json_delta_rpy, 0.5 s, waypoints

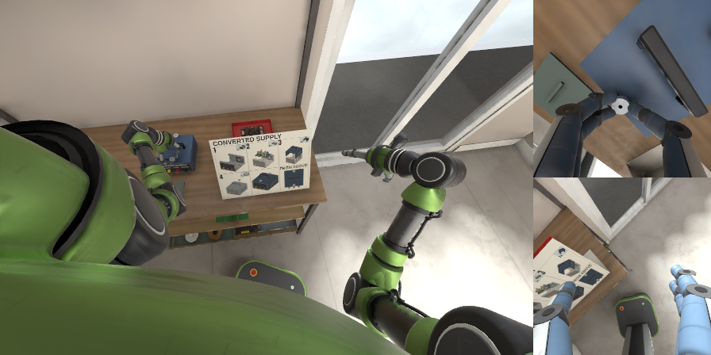R 523 -161 1238, 42 6 -91, -18 -97 -14, 126, tips 0 -75 146, 12 74 147, -12 74 147. L 456 614 970, -8 4 -100, 92 -38 -9, 14, tips 0 16 144, 12 -15 146, -12 -15 145. Base. Camera 95 22 1824, 43 15 -89, 33 -94 0

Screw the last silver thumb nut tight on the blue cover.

{"right": {"position": {"x": -0.5, "y": 0.1, "z": 0.2}, "rotation": {"roll": 0.0, "pitch": -0.1, "yaw": 0.0}, "index": {"index_x": 0.0, "index_y": -0.1, "index_z": 0.0}, "middle": {"middle_x": 0.0, "middle_y": -0.1, "middle_z": 0.0}}, "left": {"position": {"x": -1.3, "y": -0.3, "z": 1.2}, "rotation": {"roll": -0.8, "pitch": -0.5, "yaw": -77.8}, "grip": 0.00, "thumb": {"thumb_x": 0.0, "thumb_y": -17.6, "thumb_z": -7.8}, "index": {"index_x": 0.0, "index_y": 14.1, "index_z": -5.2}, "middle": {"middle_x": 0.0, "middle_y": 11.4, "middle_z": -4.5}}, "base": {"forward": 0.0, "left": 0.1, "turn_left": 0.0}}
